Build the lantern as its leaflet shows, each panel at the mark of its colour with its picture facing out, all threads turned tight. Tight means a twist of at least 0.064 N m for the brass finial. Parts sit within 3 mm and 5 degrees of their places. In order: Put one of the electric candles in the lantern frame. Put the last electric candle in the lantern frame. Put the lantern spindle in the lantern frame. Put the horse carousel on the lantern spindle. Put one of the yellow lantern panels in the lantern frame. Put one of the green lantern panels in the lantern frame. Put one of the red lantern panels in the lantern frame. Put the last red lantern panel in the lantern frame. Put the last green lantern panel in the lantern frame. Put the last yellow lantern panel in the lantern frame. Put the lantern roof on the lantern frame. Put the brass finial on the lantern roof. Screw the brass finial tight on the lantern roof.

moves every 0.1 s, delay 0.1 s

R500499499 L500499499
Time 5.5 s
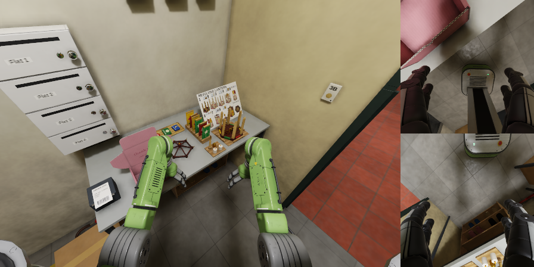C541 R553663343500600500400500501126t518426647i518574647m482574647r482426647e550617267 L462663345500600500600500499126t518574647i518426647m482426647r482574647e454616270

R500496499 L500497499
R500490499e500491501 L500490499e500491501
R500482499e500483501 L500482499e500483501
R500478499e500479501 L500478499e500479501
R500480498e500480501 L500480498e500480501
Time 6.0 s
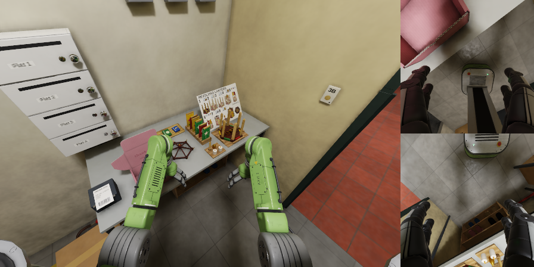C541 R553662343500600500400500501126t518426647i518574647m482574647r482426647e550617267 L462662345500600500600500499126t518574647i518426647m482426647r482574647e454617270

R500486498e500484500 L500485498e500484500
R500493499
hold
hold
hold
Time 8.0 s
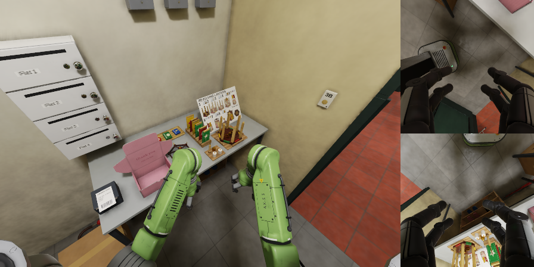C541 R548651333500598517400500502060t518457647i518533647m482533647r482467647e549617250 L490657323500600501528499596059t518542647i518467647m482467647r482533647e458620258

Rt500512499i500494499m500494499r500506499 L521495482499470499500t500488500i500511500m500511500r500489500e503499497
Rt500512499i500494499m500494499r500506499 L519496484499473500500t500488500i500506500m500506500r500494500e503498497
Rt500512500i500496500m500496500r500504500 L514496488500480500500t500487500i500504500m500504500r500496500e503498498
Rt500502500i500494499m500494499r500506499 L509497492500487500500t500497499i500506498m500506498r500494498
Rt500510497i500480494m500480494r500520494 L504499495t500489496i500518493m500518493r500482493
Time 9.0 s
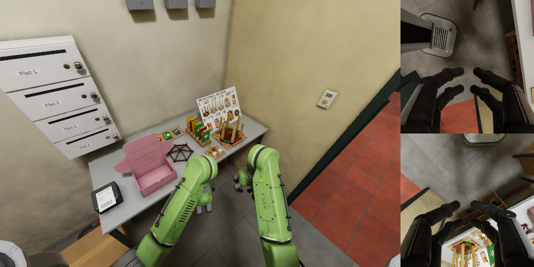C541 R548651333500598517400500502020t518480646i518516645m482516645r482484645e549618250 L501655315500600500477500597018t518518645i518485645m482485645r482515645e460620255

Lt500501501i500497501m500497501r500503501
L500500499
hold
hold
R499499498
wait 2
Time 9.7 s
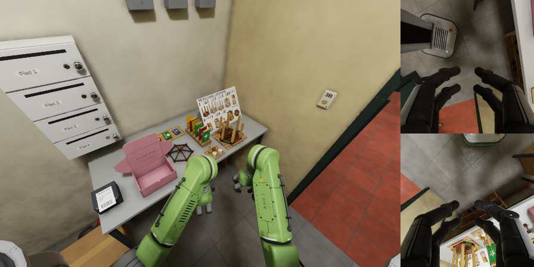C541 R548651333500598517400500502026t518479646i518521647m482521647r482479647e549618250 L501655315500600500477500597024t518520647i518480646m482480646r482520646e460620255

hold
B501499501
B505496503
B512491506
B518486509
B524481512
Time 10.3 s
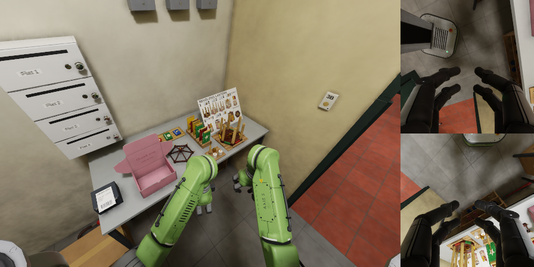C541 R548651333500598518400500502026t518479646i518521647m482521647r482479647e550618251 L501655316500600501477499597024t518520647i518480646m482480646r482520646e460620256

L503501503 B530477515
B535474518
B539471521
B544467523
B548465525
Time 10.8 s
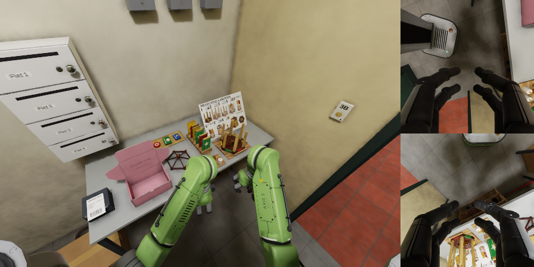C541 R548651333500598518400500502026t518479646i518521647m482521647r482479647e548618248 L500655315500600500477500597024t518520647i518480646m482480646r482520646e458620254

B551463527
B553461528
B555459528
B556458529
B556458530
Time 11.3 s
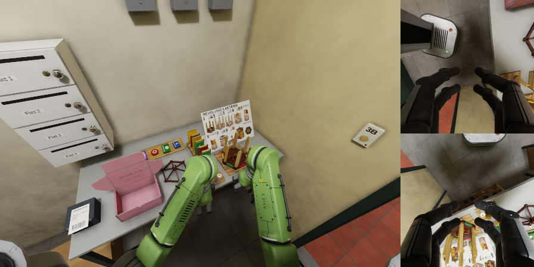C541 R547651333500598517400500502026t518479646i518521647m482521647r482479647e547618247 L500655315500600500477500597024t518520647i518480646m482480646r482520646e457620253

B556458530
B555459529
B554460528
B551462526
B548464525
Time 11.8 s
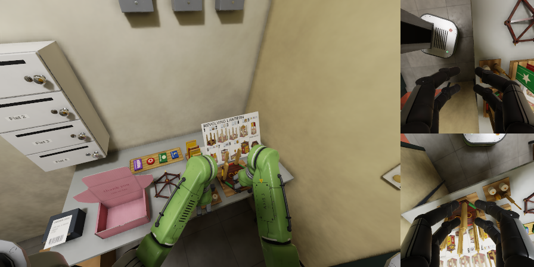C541 R547651333500598517400500502026t518479646i518521647m482521647r482479647e547618247 L500655315500600500477500597024t518520647i518480646m482480646r482520646e457620253

B545466523
B541469521
B536473519
B531477516
B525481513
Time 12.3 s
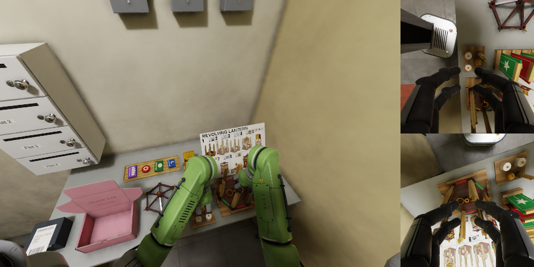C541 R547651332500599517400499502026t518479646i518521647m482521647r482479647e547618247 L500655314500600500477500597024t518520647i518480646m482480646r482520646e457619253

B519486511
B514490508
B508494504
hold
R499499498
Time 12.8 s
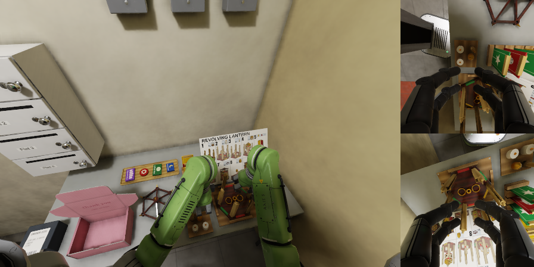C541 R547651332500599517400500502026t518479646i518521647m482521647r482479647e549618249 L500655314500600500477500597024t518520647i518480646m482480646r482520646e459619254

hold
hold
hold
hold
hold
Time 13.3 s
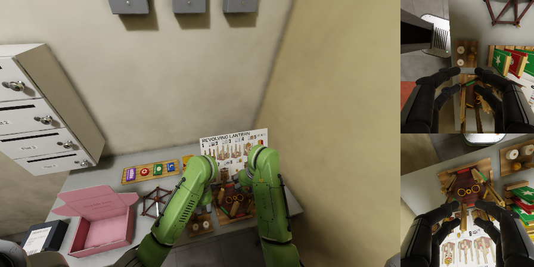C541 R548651333500598517400500502026t518479646i518521647m482521647r482479647e549618250 L501655315500600500477500597024t518520647i518480646m482480646r482520646e460620256

hold
hold
R506499502500502500500 L500506497500498499500
R514499508500504500500 L502514496500496499500t500496499i500505499m500505499r500495499e498510496
R524500514500507500500 L504524494501494498500t500499500i500501500m500501500r500499500
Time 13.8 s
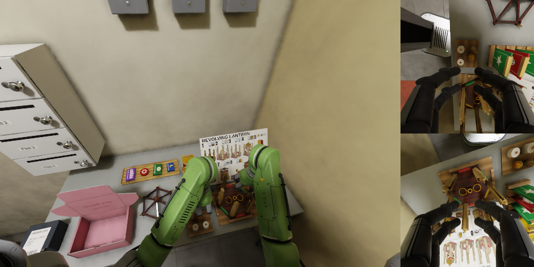C541 R550651334500599517400500504026t518479646i518521647m482521647r482479647e549618251 L501657315501600500475500597024t518520647i518480646m482480646r482520646e460621256

R534500518499510500500e502499510 L506533492501492497500e494523490
R542499516499511500500 L508539491501490496500
R547499511499512500500 L508541490502489496500
R549499503500513499500 L507538490502489496500
R549499495500513499500 L505533491502491496500
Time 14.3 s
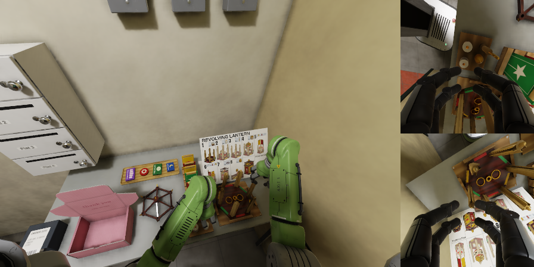C541 R571651342503599515403499523026t518479646i518521647m482521647r482479647e553615260 L505676310506600503459500591021t518519647i518482646m482482646r482518646e457633250

R548500489500513499500 L503524493501495497500
R547500487500512499500 L501515496
R544499488499511500500 L499508499
R538500489499510500500
R528500492500507499500
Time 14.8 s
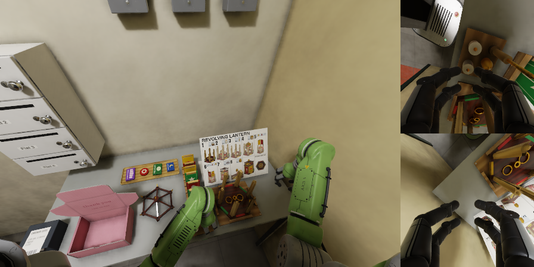C541 R597651337505599513411499545026t518479646i518521647m482521647r482479647e560615264 L506686309509600504453500588021t518519647i518482646m482482646r482518646e454639247

R518499495500505499500
R508499496
hold
hold
hold
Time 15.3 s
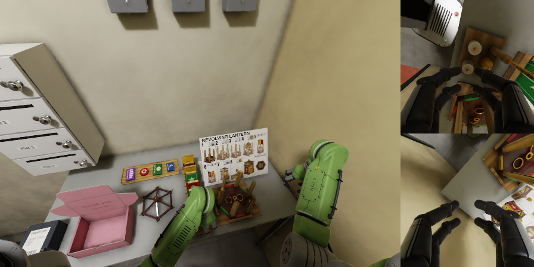C541 R604651335507599512413500550026t518479646i518521647m482521647r482479647e563615264 L506686309509600504453500588021t518519647i518482646m482482646r482518646e454639247

hold
hold
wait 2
L499499498
hold
L499500499
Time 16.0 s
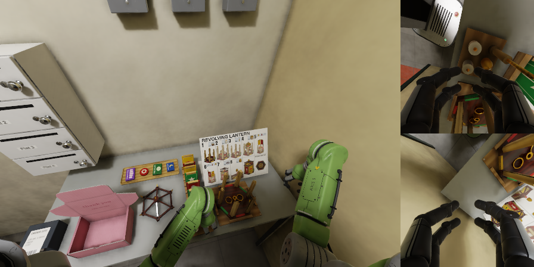C541 R604651335507599512413500550026t518479646i518521647m482521647r482479647e563615264 L506686309509600504453500588021t518519647i518482646m482482646r482518646e454639246

hold
Re502507503 L499504499e500499500
L499511499
L499516500
L499518500501499500500
L499518499
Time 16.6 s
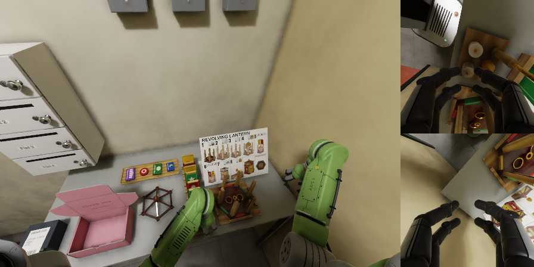C541 R604651335507599512413500550026t518479646i518521647m482521647r482479647e563616265 L506690309509600504453500588021t518519647i518482646m482482646r482518646e453639246

L499515499
L499510499
R499499499
hold
hold
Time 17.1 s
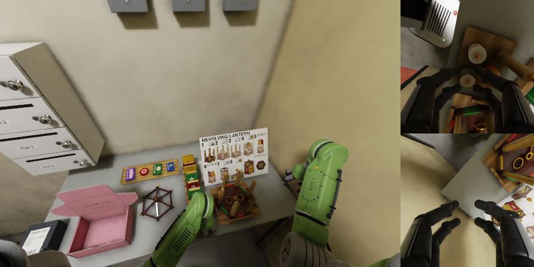C541 R604651335507599512413500550026t518479646i518521647m482521647r482479647e563616265 L506697309508600505452500588021t518519647i518482646m482482646r482518646e453641245

Lt500495500i500504500m500504500r500496500
hold
Lt500495500i500505500m500505500r500495500
Lt500495500i500505500m500505500r500495500
Lt500495500i500505500m500505500r500495500
Lt500499500i500501500m500501500r500499500
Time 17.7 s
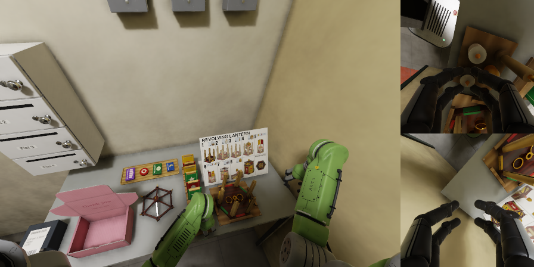C541 R604651335507599512413500550026t518479646i518521647m482521647r482479647e563616265 L506697309508600505452500588008t518512647i518487646m482487646r482513647e453641245

Lt500495498i500508497m500508497r500492497
Lt500490496i500514494m500514494r500486494
Lt500488495i500518492m500518492r500482492
L500501499i500515493
Lt500492496i500512495m500511495r500488495
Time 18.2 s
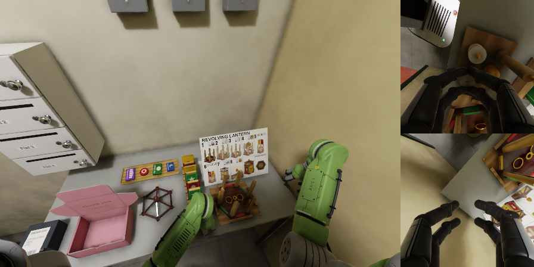C541 R604651335507599512413500550026t518479646i518521647m482521647r482479647e563616265 L506697309508600505452500588000t519507645i518494645m482494644r482506645e453641245

L499499499t500494497i500509496m500509496r500491496
L499494499t499495498i500507497m500507497r500492497
L500486500t499496499i500506498m500506498r500494498
L504476503500501500500t499497499i500505498m500505498
L511467507500503500500i500504499m500504499r500495499
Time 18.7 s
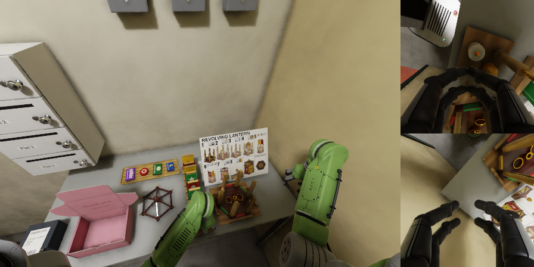C541 R604651335507599512413500550026t518479646i518521647m482521647r482479647e563616265 L506693309509600505453500588000t519507646i518493645m482493645r482507645e453640245

L518461512500504500500t500498499i500503499m500503499r500497499
L522458515499504500500t500499500i500502500m500502500
L524456517499505500500i500501500m500501500r500499500
L525456517500505500500t499500500
L526456517500505500500i500501500
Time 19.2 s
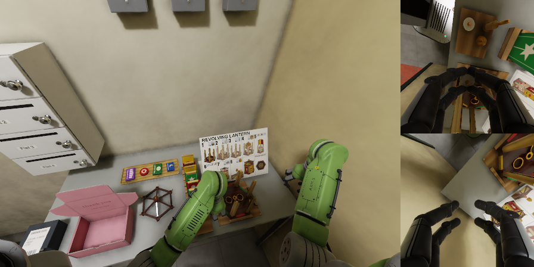C541 R604651335507599512413500550026t518479646i518521647m482521647r482479647e563616265 L517671317509600504460500592000t519507646i518492646m482493646r482508646e463633257

L526457518500505500500t499501500m500500501r500499500
L529463520500506500500i500499500r500500499
L534470524501506500500
L538479527501505499500r500501500
L541489529500505499500m500499499
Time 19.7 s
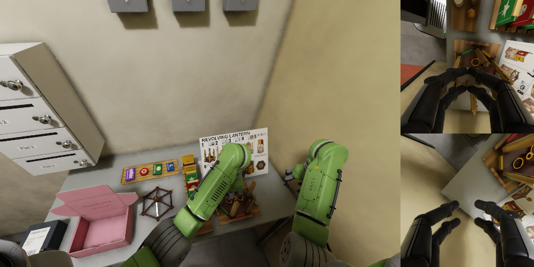C541 R604651335507599512413500550026t518479646i518521647m482521647r482479647e563616265 L535651329508600503470500595000t519508646i518492646m482493647r482508646e478618273

L539499528500505499500
L535507525501504499500m500499500
L525520517502503499500
L512535508
L502547501
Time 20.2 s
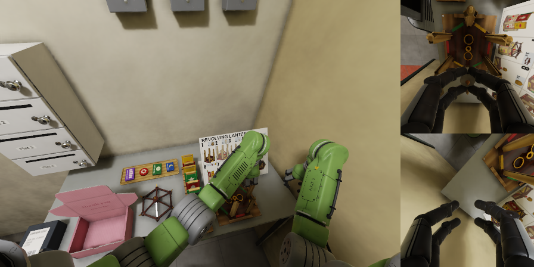C541 R604651335507599512413500550026t518479646i518521647m482521647r482479647e562616264 L552656342508600501477500597000t519508646i518492646m482492646r482508646e494609286

L499552499501500498500
L498553499
L498549499
L498540499
L498529499
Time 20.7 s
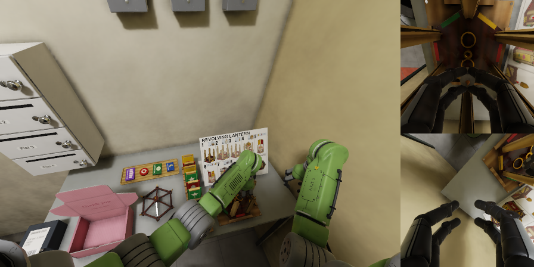C541 R604651335507599512413500550026t518479646i518521647m482521647r482479647e563616264 L553683342508600501478501597000t519508646i518492646m482492646r482509646e494618286

L498517499
hold
L498501498
hold
hold
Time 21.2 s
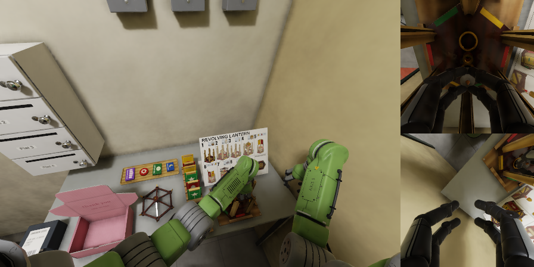C541 R604651335507599512413500550026t518479646i518521647m482521647r482479647e563616264 L553689342509600502477500597000t519508646i518492646m482492646r482509646e493620286

L499503499
L498507498
L498508498
L498507499
L498504499
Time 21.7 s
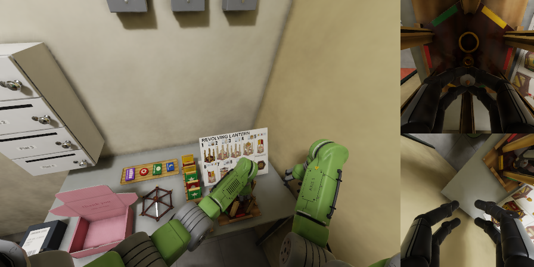C541 R604651335507599512413500550026t518479646i518521647m482521647r482479647e563616264 L553692342509600502477500597000t519508646i518492646m482492646r482509646e493621286

hold
hold
hold
L499499498500500501500
L499500499t500501500i500499500m500499500r500501500
Lt500505500i500495500m500495500r500505500
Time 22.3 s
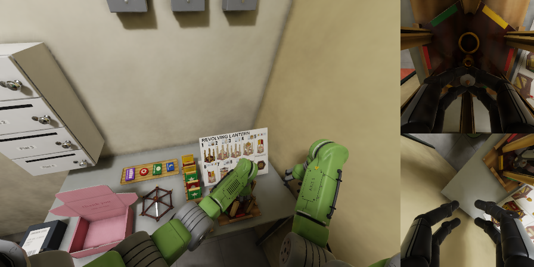C541 R604651335507599512413500550026t518479646i518521647m482521647r482479647e563616264 L553693342508600502477500597001t519508646i518492646m482492646r482509646e493621286

Lt500509501i500491501m500490501r500509501
Lt500509501i500490501m500490501r500510501
L499494499t500507500m500493500r500508500
L499486499t500503500r500504500
L499475498r500501500
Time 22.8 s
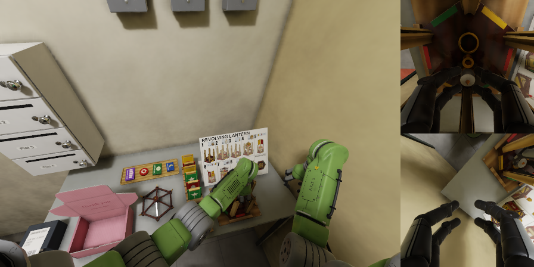C541 R604651335507599512413500550026t518479646i518521647m482521647r482479647e563616264 L553691342508600502477500597021t519519647i518482647m482482647r482519647e493620286

L499464498
L499454499
L499449499
L499450499
L499453499
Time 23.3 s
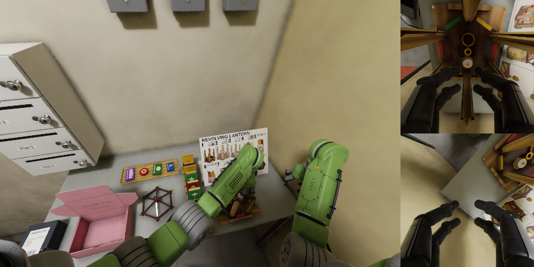C541 R604651335507599512413500550026t518479646i518521647m482521647r482479647e563616265 L553669342509600503477499597022t519519647i518481647m482481646r482519647e493617285

L496462497500502500500
L489474493500506500500
L479485487499513501500
L469494481499519501500
L461499477500524500500
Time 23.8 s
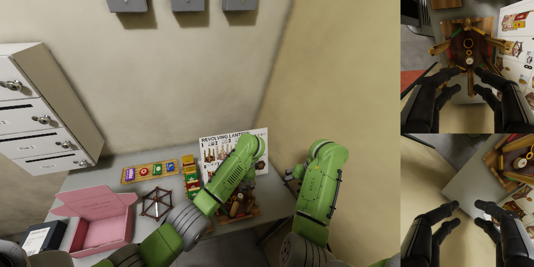C541 R604651335507599512413500550026t518479646i518521647m482521647r482479647e563616264 L546654338509600501491499600022t519519647i518481647m482481646r482519647e490613284

L456500474500528501500
L454500472499529501500
L454500472499530501500
L456506474499530501500
L459515475499530501500
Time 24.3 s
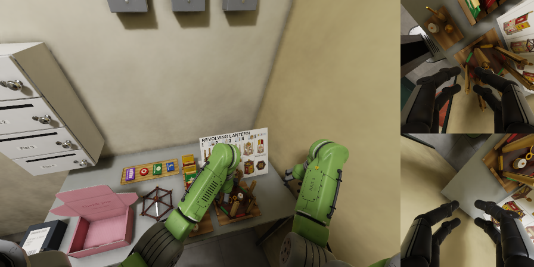C541 R604651335507599512413500550026t518479646i518521647m482521647r482479647e563616265 L523654324510600498542498591022t519519647i518481647m482481646r482519647e473617270

L462524477499530501500
L465533479499530502500
L467537480500530501500
L467537481500529501500
L469535482500527501500
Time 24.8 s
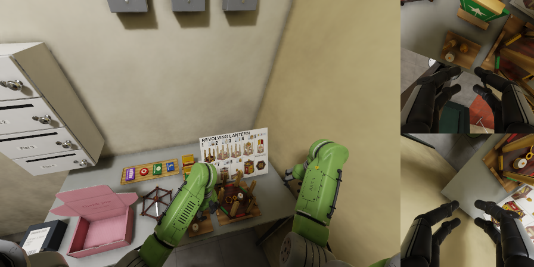C541 R604651335507599512413500550026t518479646i518521647m482521647r482479647e563616265 L504670313506600493584499554022t519519647i518481647m482481646r482519647e459622255

L473531483499524500500
L481525487500518500500
L490520493500509501500
L496513497500503501500
L498506499500501500500e499498499
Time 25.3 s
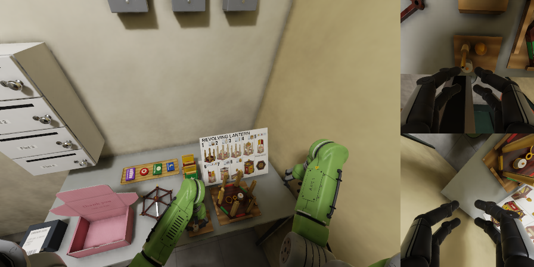C541 R604651335507599512413500550026t518479646i518521647m482521647r482479647e564616265 L494685306502600491597500523022t519519647i518481647m482481646r482519647e453626246

hold
hold
hold
L500506499
L500515499
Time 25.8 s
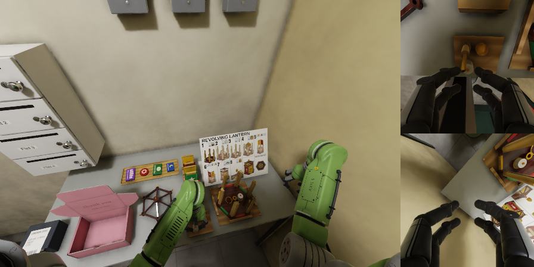C541 R604651335507599512413500550026t518479646i518521647m482521647r482479647e563616265 L493687306502600491597500523022t519519647i518481647m482481646r482519647e453627246

L499518499
L499518500
L500516500
L500513499
L499507498
